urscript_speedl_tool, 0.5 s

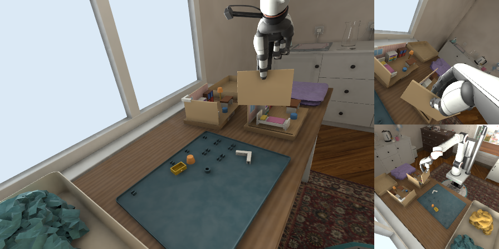R 243 201 686, 1 100 4, 37 -4 93, 1, tips 22 57 176, 33 79 178, 9 79 178, -14 61 80, -31 59 72. Base. Camera 486, -7 47 88, 99 14 0

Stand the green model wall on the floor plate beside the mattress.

speedl(in_tool([-0.034, 0.055, 0.181, 0.00, -0.02, 0.49]), a=5)
rq_move(255)
set_thumb([0.000, -0.001, 0.002])
set_index([0.000, 0.000, 0.000])
set_middle([0.000, 0.000, 0.000])
set_ring([0.000, 0.000, 0.000])
set_little([0.000, 0.000, 0.000])
set_base([0.000, 0.000, 0.000])
